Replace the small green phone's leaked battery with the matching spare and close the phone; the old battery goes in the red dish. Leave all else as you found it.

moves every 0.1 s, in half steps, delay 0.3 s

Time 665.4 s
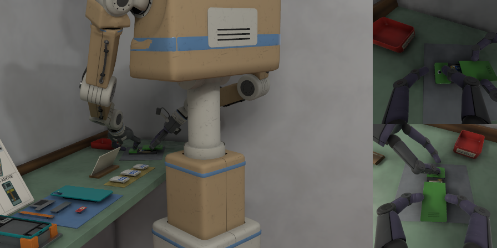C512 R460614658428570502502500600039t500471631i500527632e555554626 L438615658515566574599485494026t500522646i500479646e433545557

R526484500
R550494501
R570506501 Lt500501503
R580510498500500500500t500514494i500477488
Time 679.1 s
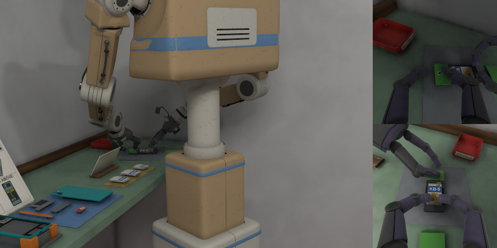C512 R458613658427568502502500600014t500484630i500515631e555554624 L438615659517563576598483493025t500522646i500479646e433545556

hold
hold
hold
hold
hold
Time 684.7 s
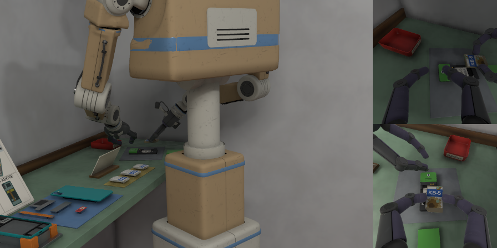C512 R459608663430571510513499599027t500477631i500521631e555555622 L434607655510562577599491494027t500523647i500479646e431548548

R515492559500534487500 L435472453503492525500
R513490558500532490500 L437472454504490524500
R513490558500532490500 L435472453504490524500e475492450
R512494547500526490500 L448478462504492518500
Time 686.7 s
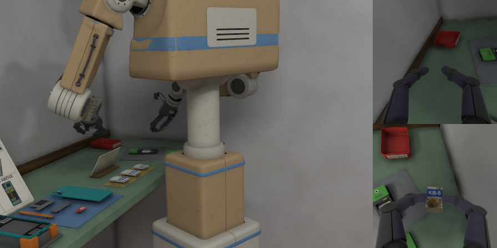C512 R465604688456581538558494581027t500477631i500521631e547553627 L406594636479557580596526507026t500522646i500479646e421548522

B499500503
B498501511
B495503523
B492505536
B490506546
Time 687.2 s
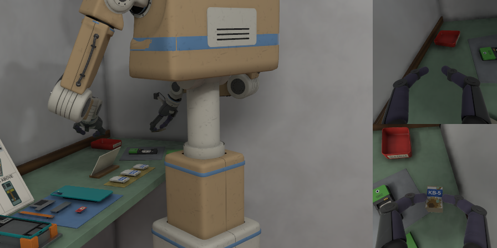C512 R464604688456581537557494582027t500477631i500521631e547553627 L405594635478557580596526508026t500522646i500479646e422548522

B488507557
B486508563
B485508569
B484508574
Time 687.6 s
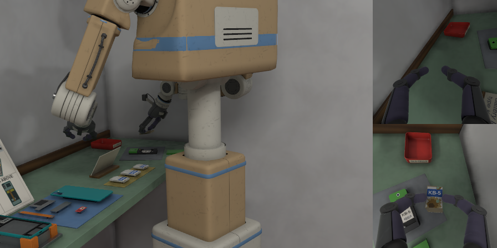C512 R451604677451581532547494588027t500477631i500521631e541553627 L399594617469557576595526519026t500522646i500479646e427548509

B483509577
B483509576
B484509574
B484508571
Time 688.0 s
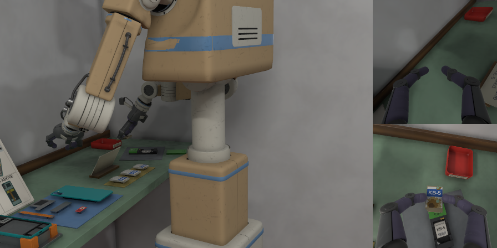C512 R430604655446582521527494596027t500477631i500521631e529553626 L392594586453557568588526539026t500522646i500479646e442548487

B486508563
B488507556
B490506547
B492504535
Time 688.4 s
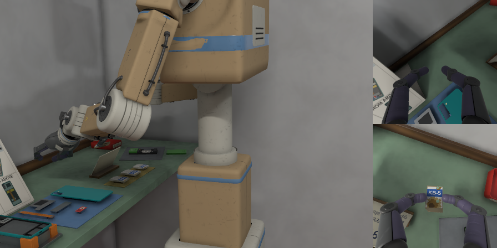C512 R415604628443582509506494600027t500477631i500521631e518553621 L393594552440557556578526557026t500522646i500479646e464548466

B495503523
B498501511
hold
hold
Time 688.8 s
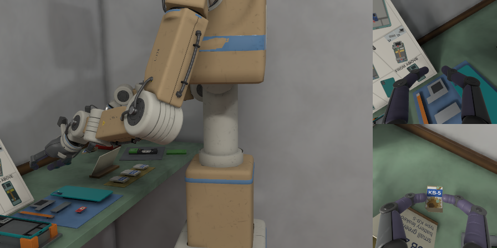C512 R409604611442582501493494600027t500477631i500521631e511553617 L396594533433556548570526567026t500522646i500479646e480548456

hold
hold
L503500500
hold
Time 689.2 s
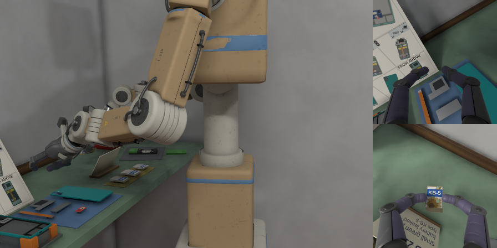C512 R408604610442582500492494599027t500477631i500521631e510553616 L396594531432557547569526567026t500522646i500479646e482548455

hold
hold
R502502530500506500500
R504502564500514503500
R506504588500520503500
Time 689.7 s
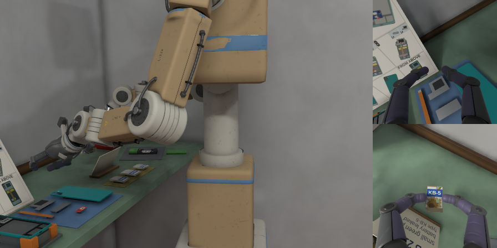C512 R408604610442581500492494599027t500477631i500521631e510553616 L397594531432557547569526567026t500522646i500479646e482548455

R505504602500524503500
R504502606500524503500
R504502606502524501500e490494530
R504502606500526500500e486492532
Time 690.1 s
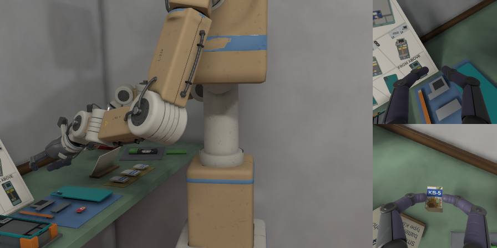C512 R408604625441581507503494600027t500477631i500521631e511553618 L397594531432557547569526567026t500522646i500479646e482548455

R504502606499526502500e482492529
R506502606499524502500e480490530
R505500608499524502500e476486532
R505500608499526502500e470482535
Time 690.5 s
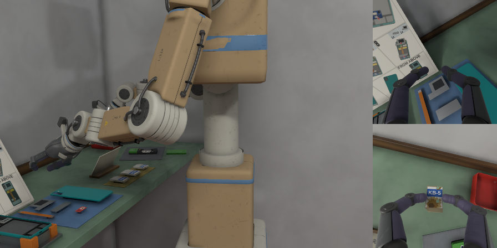C512 R408605649443580518522494597027t500477631i500521631e509552624 L397594531432557547569526567026t500522646i500479646e482548455

R505500605496526502500
R507500596494526501500
R506504580494524501500
R504516554497516500500
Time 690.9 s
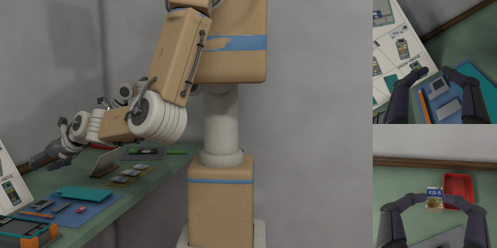C512 R409605670446580525538496593027t500477631i500521631e504549631 L397594531432557547569526567026t500522646i500479646e482548455

R503524522499508502500
R504518505
hold
hold
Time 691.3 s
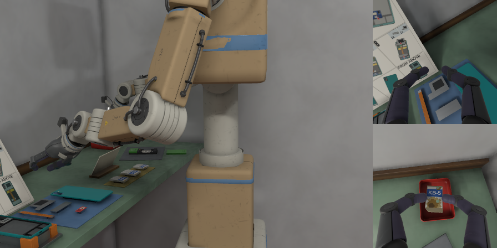C512 R409607688450581531552500585027t500477631i500521631e497545637 L397594532432557547569526567026t500522646i500479646e482548455

hold
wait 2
R502518501501500498500
R502534504
R500536503
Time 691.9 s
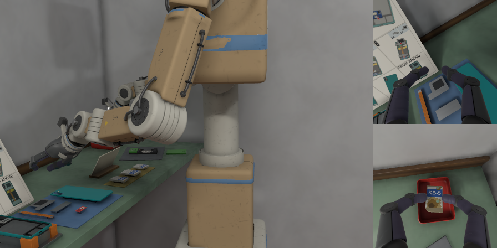C512 R410608688450581531553500585027t500477631i500521631e496544637 L397594531432557547569526567026t500522646i500479646e482548455

R502530501
R503516500
hold
hold
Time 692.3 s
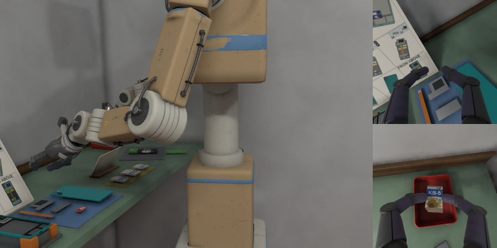C512 R409614689450581532553500585027t500477631i500521631e494542638 L397594532432557547569526567026t500522646i500479646e482548455

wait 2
Rt500510495i500484492
Rt500500499i500499500
Rt500498500i500502500
Rt500495500i500505500
Rt500496500
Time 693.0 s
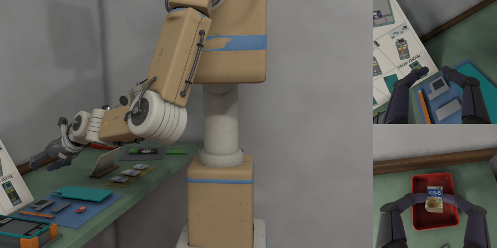C512 R409616689450581532553500585027t500477631i500521631e493542639 L397594532432557547569526567026t500522646i500479646e482548455

Rt500498500
hold
hold
R501492498
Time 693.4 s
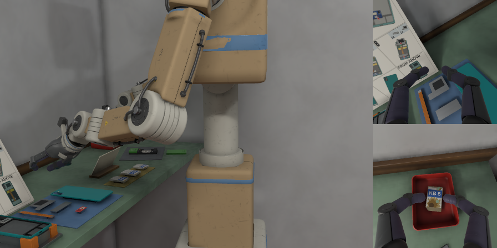C512 R409616689450581532553500585034t500473631i500524632e493542639 L397594532432557547569526567026t500522646i500479646e482548455

R503474500
R503464492502492497500t500501500
R507466478509478492500i500500499
R511466460515462487500
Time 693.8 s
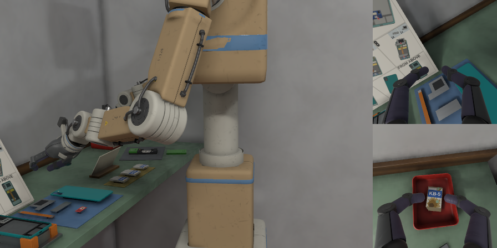C512 R409614689450581532553500585036t500473631i500526632e493542638 L397594532432557547569526567026t500522646i500479646e482548455

R514466443522448482500e544518506
R518468428524438478500e544514509
R522470419524434478500e539510505
R524468407527430478500
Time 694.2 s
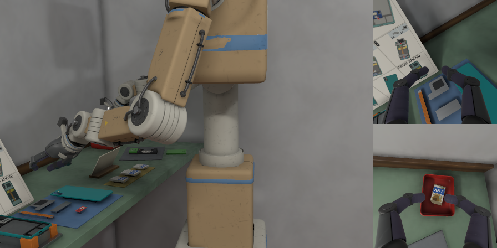C512 R411606682450582528534488593035t500474631i500525631e499546637 L397594532432557547569526567026t500522646i500479646e482548455

R526468401527430478500
R526470394527430478500
R529474391527430481500
R530478389528430484500
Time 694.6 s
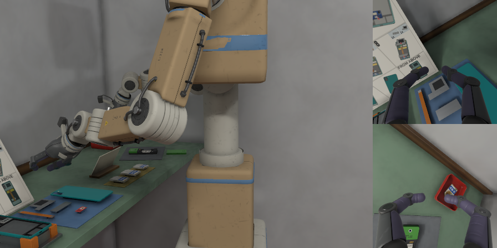C512 R415600667451585522490470595035t500474631i500525631e509549638 L397594531432557547569526567026t500522646i500479646e482548455

R530480386528430484500
R531486385528430484500
R530492386528428484500
R528500388527428485500
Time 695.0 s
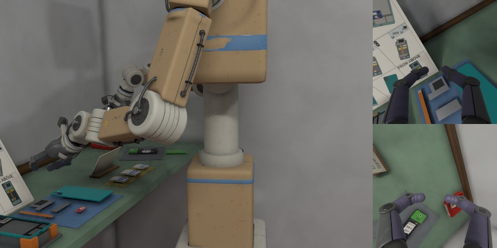C512 R422593640454587515436455563035t500474631i500525631e514550636 L397594531432557547569526567026t500522646i500479646e482548455

R530506386525428484500
R530514389523428483500
R528522392523428483500
R526530401521430483500
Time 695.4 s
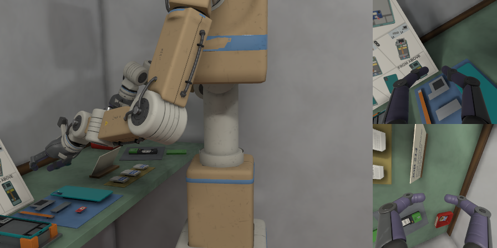C512 R429591616457590511411456512035t500474631i500525631e514552630 L397594531432557547569526567026t500522646i500479646e482548455

R525536403519428479500e462496445
R523544412518428476500e455492440
R518546418518428473500e449486445
R515548431516434472500
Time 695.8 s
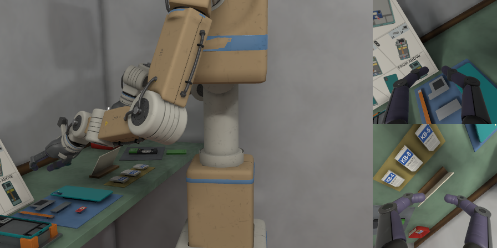C512 R435596594464593505415470457035t500474631i500525631e509552622 L397594531432557547569526567026t500522646i500479646e482548455

R513546444514440473500
R511544460509454479500e454478477
R507542475505474486500e468484496
R505534491502488494500e479488504
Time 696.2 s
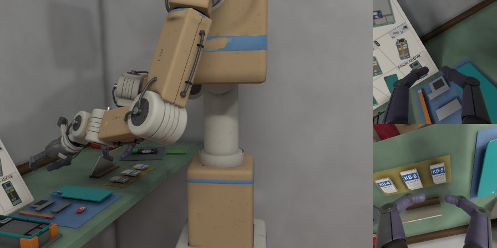C512 R439606577481598504445493417035t500474631i500525631e499549612 L397594531432557547569526567026t500522646i500479646e482548455

hold
hold
R502502501
hold
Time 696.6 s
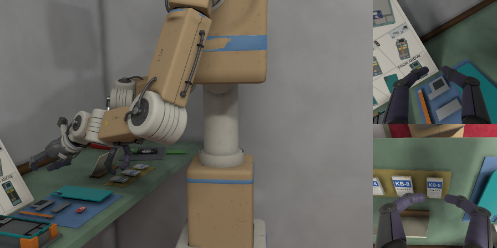C512 R441613573489599506461501408035t500474631i500525631e491545610 L397594531432557547569526567026t500522646i500479646e482548455

hold
R503516500
R504530501
R504528501
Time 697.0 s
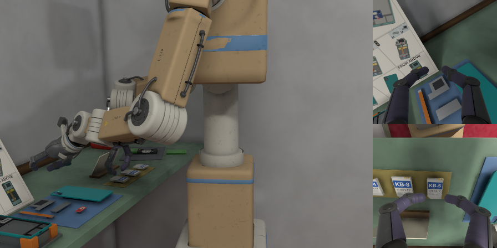C512 R441613573489599505460500408035t500474631i500525631e491546611 L397594531432557547569526567026t500522646i500479646e482548455

R504522501
R503512500
hold
R500502500
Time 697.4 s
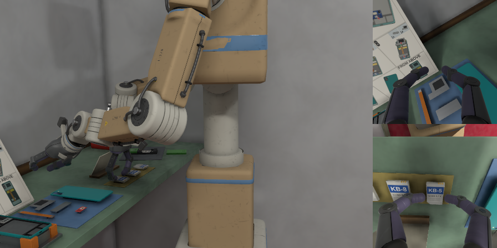C512 R441617573489599506460501408035t500474631i500525631e490545612 L397594531432557547569526567026t500522646i500479646e482548455

hold
R502502501t500506500i500494500
Rt500512500i500488500
hold
Rt500500498i500495497
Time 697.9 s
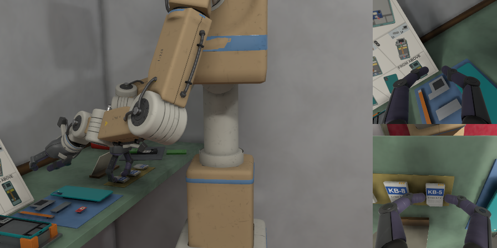C512 R441619573489599505460500408034t500474631i500525631e490545613 L397594531432557547569526567026t500522646i500479646e482548455

R503502500498500499500t500500496
R503488500
R503472500500502500500t500504498i500494498
R507468508500514503500t500505499i500494498
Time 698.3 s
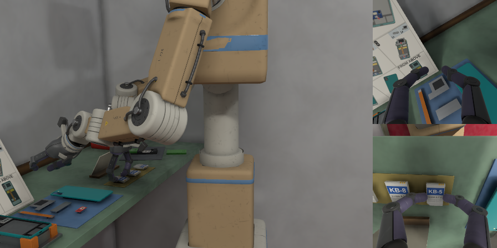C512 R441618573489599505460500408028t500478631i500522631e490545613 L397594531432557547569526567026t500522646i500479646e482548455

R513472520498528506500t500506498i500493497
R520480536495546509500i500491497
R525484550494560511500t500506497i500490496
R531486562493568509500t500507497
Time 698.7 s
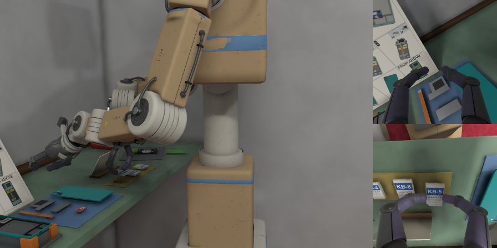C512 R442613574488599505454499411028t500477630i500521631e493546611 L397594531432557547569526567026t500522646i500479646e482548455

R535484570493572509500t500508497i500489495
R537486574493570509500i500488494
R534488580491572508500t500509496i500487494
R532490586491574508500i500486493
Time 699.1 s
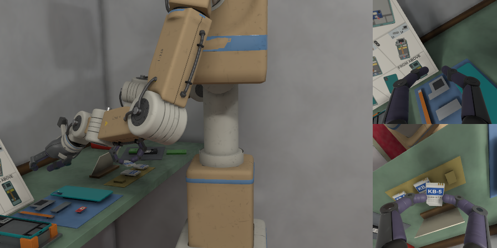C512 R447608585484598506420490441027t500477630i500521631e507552614 L397594531432557547569526567026t500522646i500479646e482548455

R530494586492572507500
R523500588494570505500t500510495i500484492
R519504593492574504500
R513508591493572502500t500512494i500483491e511500496
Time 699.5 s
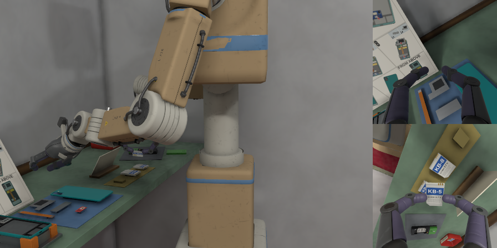C512 R454605603482598508402482492027t500477631i500521631e523555617 L397594531432557547569526567026t500522646i500479646e482548455

R509510593494572501500
R503514594496572499500t500513493i500481490
R502516590495572496500
R498516587495574494500t500514493i500480489
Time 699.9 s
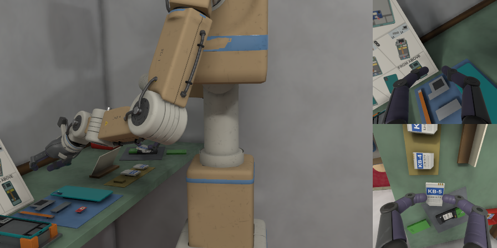C512 R457606623486598511413482545027t500477631i500521631e530555617 L397594531432557547569526567026t500522646i500479646e482548455

R497514579494570488500t500514492i500479488
R497512573493568482500
R497510566493568477500t500515491i500477487
R498508552493558477500
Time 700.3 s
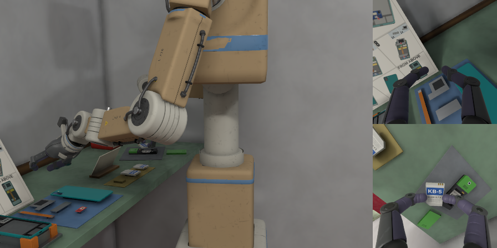C512 R457609643496599512449488585027t500478631i500521631e525555619 L397594531432557547569526567026t500522646i500479646e482548455

R499510537493546479500
R500518526495530486500t500517490i500475485
R500524513499516492500
R502518504
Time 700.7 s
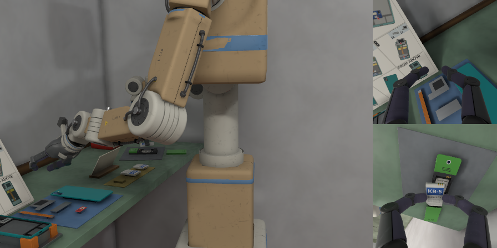C512 R457611656517599503492499600027t500477631i500521631e510552626 L397594532432557547569526567026t500522646i500479646e482548455

Rt500518490i500474484
hold
hold
R498508499500500503500
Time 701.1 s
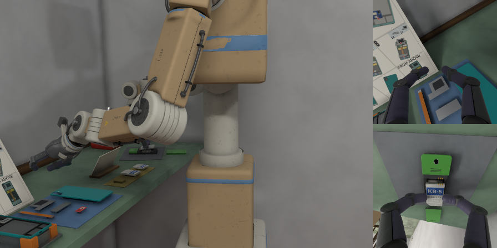C512 R457615658523597499503500600027t500478631i500521631e504549631 L397594532432557547569526567026t500522646i500479646e482548455

R498514499499500504500
R496514499499500504500
R496512499501500506500
R497514500501500508500
